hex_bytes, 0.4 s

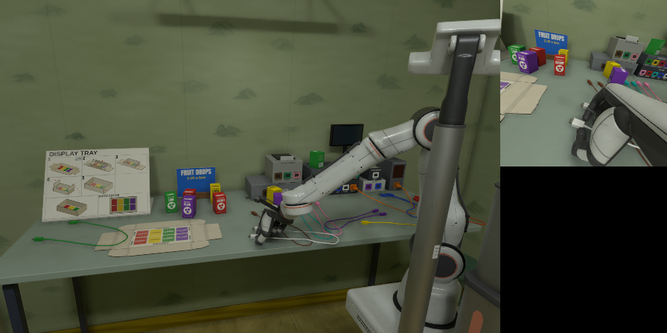R 37 574 1024, -41 91 9, 9 -6 99, 8, tips 27 44 153, 25 86 156, 9 61 99, -14 57 88, -30 56 80. Base. Camera 1391, 0 27 96, 100 -1 0

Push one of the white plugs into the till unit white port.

7F27FA810809807803FF280F8547D281179E7D27FB7FC7DF8008007EC7FE8067EC800800800
